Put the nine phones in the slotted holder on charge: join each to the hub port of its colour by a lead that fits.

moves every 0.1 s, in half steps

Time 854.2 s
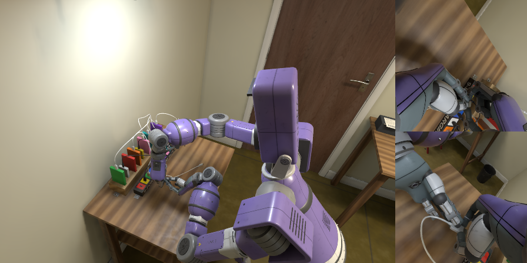C541 R480732427511594531489532406003t518534606i518561608m507543566r490540559e540679467 L486729423414507551514407535000t517458623i524450625m506445626r490457556e515721343

Lt498507500i500490501m500494499r500503506
Rm500501497r500501498 Lt498516501i501484501m500487499r500502506
Lt498518502i501483501m500487500r500501506
Lt499513501i501481501m500490500r500500506
Ri503486493m500501499r500501499 Lt500505500i500482501m500497500
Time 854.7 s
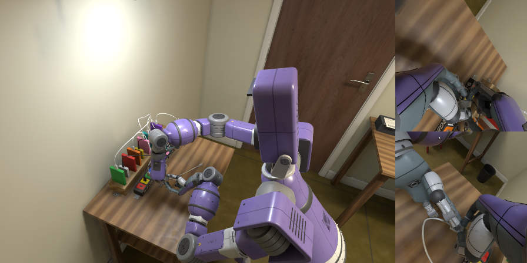C541 R480732427511594531489532406004t517534606i518561608m507544563r490542557e540679467 L486729423414507551514407535030t515476625i524432625m506430625r490460565e515722343

Lt500501500r500500502
Li499500500
Li500505500
hold
hold
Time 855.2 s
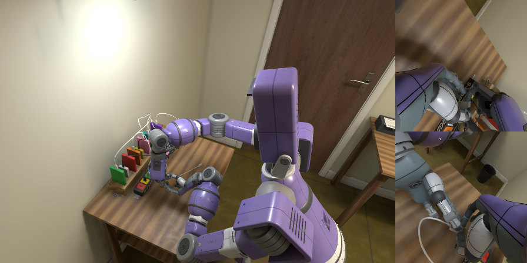C541 R481732427511594531489532406004t518534606i520560609m507545563r490543556e540679467 L486729423414507551514407535031t515476625i524429625m506430625r490460566e515721343

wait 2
L501500498
L511498489
L525498478500502500500
L533498470
L533500470504504499500
